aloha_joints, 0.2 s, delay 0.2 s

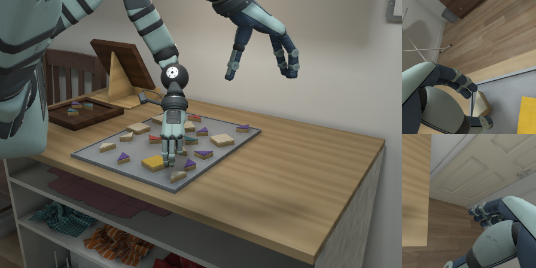R joints 157 46 55 109 72 -16 -31, 481 -253 336, 0 0 -100, 100 0 0, 81, tips 13 -10 103, 18 89 104, 3 90 105, -11 90 102. L joints 130 -11 -4 109 -50 -20 -81, 395 42 59, 0 1 -100, 26 96 0, 36, tips 12 -15 105, 19 -64 106, 6 -64 105, -8 -34 55. Torso joints 685. Base. Camera 196 -854 499, 28 88 -38, 96 -30 0
[2.271, -0.194, -0.069, 1.905, -0.875, -0.342, -1.422, 0.45, 0.012, -0.015, 0.105, 0.019, -0.064, 0.106, 0.006, -0.064, 0.105, -0.008, -0.034, 0.055, 2.747, 0.804, 0.960, 1.894, 1.256, -0.273, -0.548, 1.00, 0.013, -0.010, 0.103, 0.018, 0.089, 0.104, 0.003, 0.090, 0.105, -0.011, 0.090, 0.102, 0.685, 0.000, 0.000, 0.000]

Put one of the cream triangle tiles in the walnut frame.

[2.212, -0.183, 0.044, 1.775, -0.797, -0.495, -1.507, 0.45, 0.012, -0.015, 0.105, 0.019, -0.064, 0.106, 0.006, -0.064, 0.105, -0.008, -0.034, 0.055, 2.748, 0.805, 0.960, 1.896, 1.256, -0.272, -0.547, 1.00, 0.013, -0.010, 0.103, 0.018, 0.089, 0.104, 0.003, 0.090, 0.105, -0.011, 0.090, 0.102, 0.686, 0.000, 0.000, 0.000]
